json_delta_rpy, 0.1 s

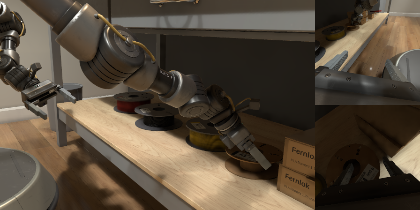R 731 -410 54, 58 -35 -74, -51 -86 1, 86. L 338 91 138, 40 -83 -38, -91 -33 -25, 110. Camera 60 -935 404, 53 81 -25, 84 -54 0

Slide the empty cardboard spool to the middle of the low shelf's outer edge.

{"right": {"position": {"x": 0.3, "y": -0.1, "z": -1.8}, "grip": 0.53}}
